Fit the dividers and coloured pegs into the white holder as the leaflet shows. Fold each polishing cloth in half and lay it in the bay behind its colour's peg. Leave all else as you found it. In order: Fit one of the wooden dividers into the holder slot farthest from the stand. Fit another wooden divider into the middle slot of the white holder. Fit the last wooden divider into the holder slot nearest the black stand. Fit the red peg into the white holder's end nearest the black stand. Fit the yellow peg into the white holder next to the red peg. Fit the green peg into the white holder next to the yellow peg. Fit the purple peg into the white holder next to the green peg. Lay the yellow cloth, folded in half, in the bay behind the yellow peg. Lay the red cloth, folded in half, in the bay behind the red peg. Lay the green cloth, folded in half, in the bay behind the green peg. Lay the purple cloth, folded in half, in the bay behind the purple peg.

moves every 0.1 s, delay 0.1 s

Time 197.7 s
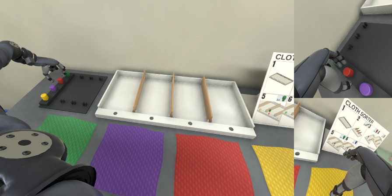C546 R615584298500600500553500585096t515488623i521606624m504606625r487607622l472604602e630574212 L378618401500600500443500418045t515483624i524423625m506423625r490460566l479461560e386554310 E532546

L501507500
hold
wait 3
Lt500496500i500504500m500504500
Lt500495500m500505500
Li500505500m500505500
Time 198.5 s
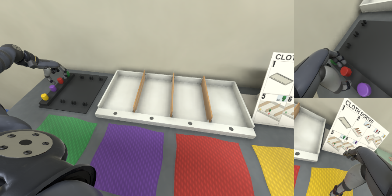C546 R615584298500600500553500585096t515488623i521606624m504606625r487607622l472604602e630574212 L378620401500600500443500418044t515483624i524424625m506424625r490460566l479461560e387555310 E532546

Lt500496500i500504500m500505500
Lt500497500i500504500m500505500
Lt500497500i500504500m500505500
Lt500496500i500504500m500505500
Li500504500m500505500
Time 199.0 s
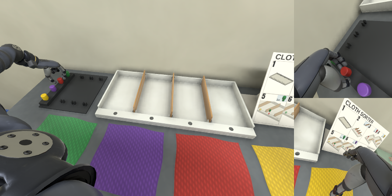C546 R615584298500600500553500585096t515488623i521606624m504606625r487607622l472604602e630574212 L378620401500600500443500418030t515477624i524431625m506432625r490460566l479461560e387555310 E532546

Lt500496500i500504500m500505500
Lt500496500i500504500m500505500
Lt500496500i500504500m500505500
Lt500501500i499504500m500501500
Lt501485496i498507498m499508497r500500499l500500499
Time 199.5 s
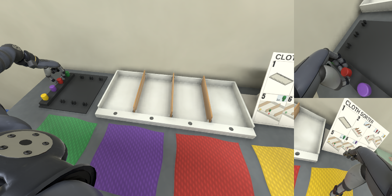C546 R615584298500600500553500585096t515488623i521606624m504606625r487607622l472604602e630574212 L378620401500600500443500418020t515473624i524436625m506438626r490460566l479461560e386555310 E532546

Lt503468487i497514495m499515492r500500497l501500497
Lt506456477i497520491m499521488
Lt505458478r500500497
Li497523490m500522488r500500497l501500497
Lt505463481i495527488m502518490
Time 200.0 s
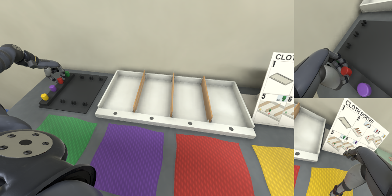C546 R615584298500600500553500585096t515488623i521606624m504606625r487607622l472604602e630574212 L378620401500600500443500418013t516467623i525435626m503443624r490460563l479461557e387555310 E532546

Lt504466483i492530487m502513493r500500497
Lt505468484i490536484m501505499r500499497l500500498
L500498500t503468483i494539482m501498503l500500498
L500495500
L500490500m500499501r500499498l500499498
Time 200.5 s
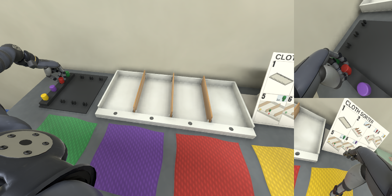C546 R615584298500600500553500585096t515488623i521606624m504606625r487607622l472604602e630574212 L378620401499600500443500418002t515461621i529432626m505455619r490460559l479461554e386555310 E532546

L500486500
L500484500t505468482i489538482m500498502
L501483500r499499499l500499499
L505482497500501500500
L511482493500503500500
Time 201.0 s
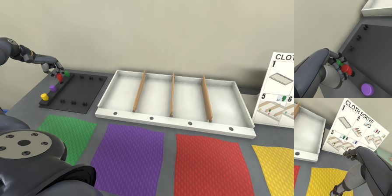C546 R615584298500600500553500585096t515488623i521606624m504606625r487607622l472604602e630574212 L378613401500600500443500418002t515461621i529431626m505455619r490459557l479460552e386553309 E532546

L521487486500505500500t506468482i490539481m501497503r500498499l500499499
L530493480500507499500
L536498476500509499500i490539482m501496504l500499500
L539500475500510500500t506468482i492538483m501494504
L539501474500510500500i492539481m501493504e493490482
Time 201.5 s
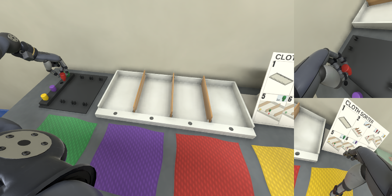C546 R615584298500600500553500585096t515488623i521606624m504606625r487607622l472604602e630574212 L391607393500600500435500424003t516461622i527431627m505456619r490457556l478458551e381545300 E532546

L539500474499510499500i492541480m501493504
L540500474499510499500i493540482m501492505
L540501474500511500500
L539500474500510500500
L539499475500510499500i493541481
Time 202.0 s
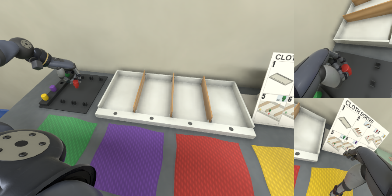C546 R615584298500600500553500585096t515488623i521606624m504606625r487607622l472604602e630574212 L413608379499600500421500438003t517461622i526430627m505456620r490456556l478458551e378539291 E532546

L539500475499510499500
L539500475499510500500
L540500474500510500500t504469483i493540482
L540500474500510499500
L539500475500510499500
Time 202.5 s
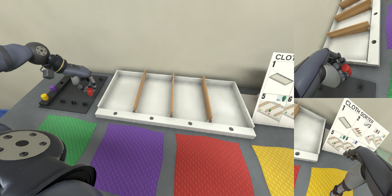C546 R615584298500600500553500585096t515488623i521606624m504606625r487607622l472604602e630574212 L434608365499600500411499454003t517461622i526429627m505456620r490456556l478458551e378537288 E532546

L539500475500510500500i492541481
L540501474500510500500
L539501475499510499500
L533502479499509499500
L525504483500507500500
